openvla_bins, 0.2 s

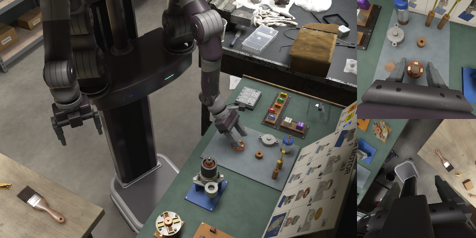R -280 44 1021, 3 68 73, -93 29 -23, 94. L 240 78 1381, 57 75 35, -49 65 -58, 53. Base. Camera 1119, -4 -68 -73

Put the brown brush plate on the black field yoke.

128 128 128 128 128 128 255 127 133 133 128 127 128 143 128 128 128
